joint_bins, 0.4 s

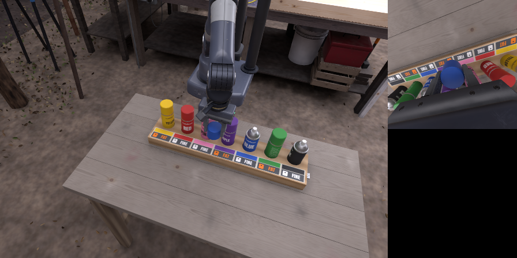R joints -18 30 89 0 61 18, 478 136 186, 0 0 -100, 1 -100 0, 48. Torso joints 554. Base. Camera 1019 262 820, -62 -23 -75, -37 93 2

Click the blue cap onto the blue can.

88 111 132 128 141 168 104 128 128 128 128
